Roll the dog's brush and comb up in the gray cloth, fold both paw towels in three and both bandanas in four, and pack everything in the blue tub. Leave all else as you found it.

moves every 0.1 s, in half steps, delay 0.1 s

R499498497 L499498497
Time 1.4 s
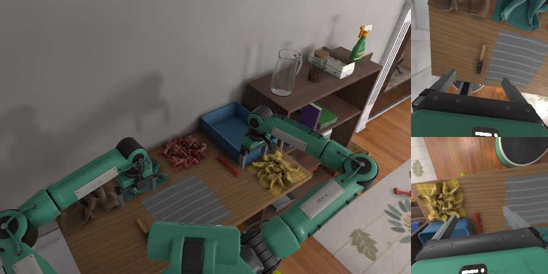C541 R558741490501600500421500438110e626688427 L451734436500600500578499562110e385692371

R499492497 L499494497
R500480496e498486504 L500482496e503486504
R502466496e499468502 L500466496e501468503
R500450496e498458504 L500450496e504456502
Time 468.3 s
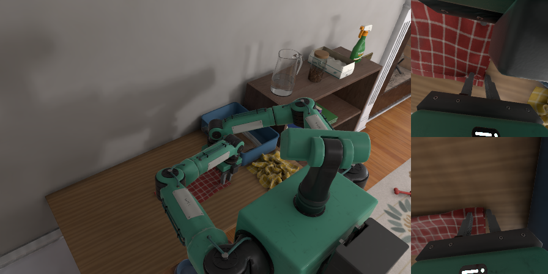C541 R520790529495600496578506562026e609704524 L534789504493600495578508562026e480718436

R493504492 L492504494
R491504491499500502494 L492506494500500500497
R492504489 L492504494
R493502492499500502496 L492504494500500500495
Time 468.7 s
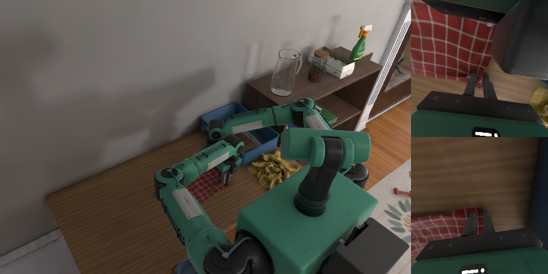C541 R519790529495600496578506562017e609704524 L533789504493600495578509562017e479718435

R493502492 L494504495
R495504493500500500495 L494504495500500500497
R495504493 L494504495
R496504494500500500495 L494506495501500498495
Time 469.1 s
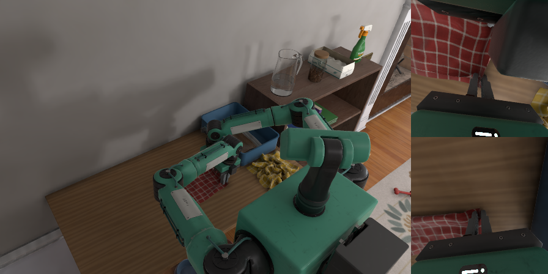C541 R518790528495600496578506562009e608704524 L532789503493600495578509562009e478718435

R496504494 L492504494
R495504493 L492504494500500500500
L494504495
hold
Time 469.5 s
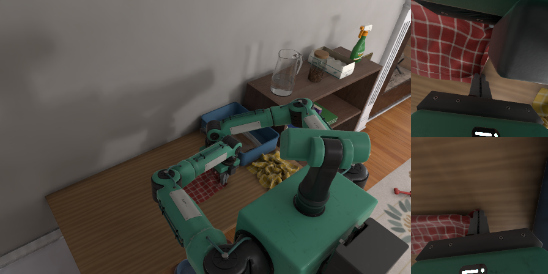C541 R517790527495600496578507562002e607704524 L531789502493600495578509562003e477718434

R499506497 L496506495
hold
hold
R499504497
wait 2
R497496496 L494496495
R494486495 L490486493
R488470489499500502500 L486472488
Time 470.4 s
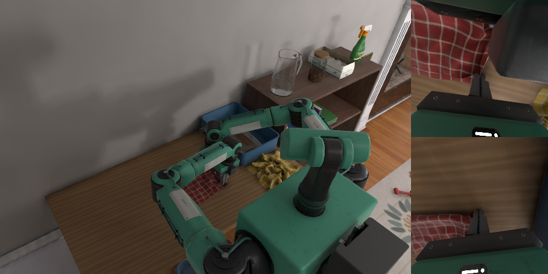C541 R517790527495600496578507562002e607704524 L531789502493600495578509562003e476718434

R483456485 L483460485501498498500
R481454481502502501500 L481454484
R479458480 L480456483502500496500
R476460481502500496500 L478460482502500496500
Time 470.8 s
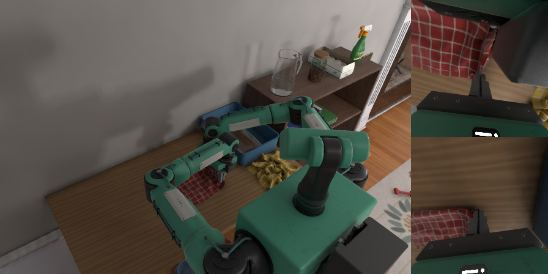C541 R514783524494600496578507562002e606701524 L527782500494600495578508562003e471715432

R473460482503500495500 L474462480503500495500
R469464477505500496500e458476494 L473464479505500496500
R470468476505500496500 L471466478504500497500e461482475
R468468475505500496500 L472470476503500495500e464482477
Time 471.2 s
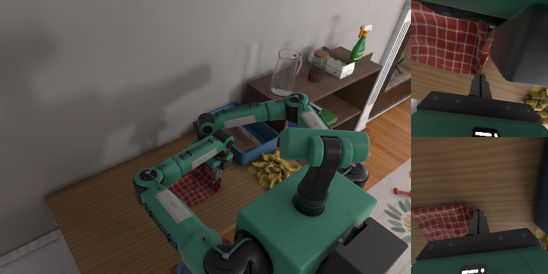C541 R508775520497600498579504562002e600697523 L522774496497600498578504562003e463712427

R470472476503500495500 L470474476503500495500
R468476475505500494500 L467478476505500494500
R466480474506500492500 L467480476507500490500
R465480473507500490500 L466480474508500488500
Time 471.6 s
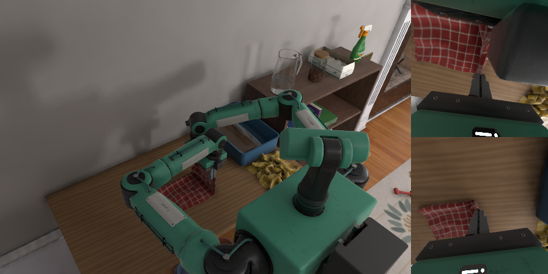C541 R502770516500600501579499562002e591693521 L516769491500600501578499562003e455709421

R464482470507500490500 L465480473507500490500
R461484471506500492500 L465484473507500490500
R463486472506500492500 L466488474507500490500
R465490473509500491500 L466492474508500488500
